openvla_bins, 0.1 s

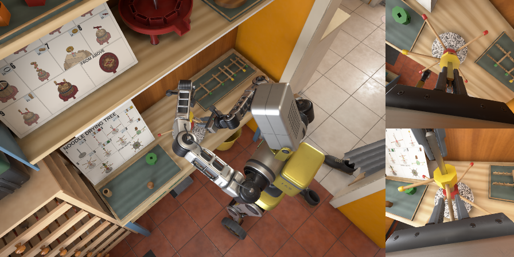R 45 -34 1443, -68 0 74, 43 -81 39, 26. L -29 -95 1397, 1 44 90, 43 -81 39, 14. Base. Camera 1471, -2 -44 -90

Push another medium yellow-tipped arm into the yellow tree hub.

132 123 121 128 127 131 59 128 128 128 128 128 128 0 128 128 128
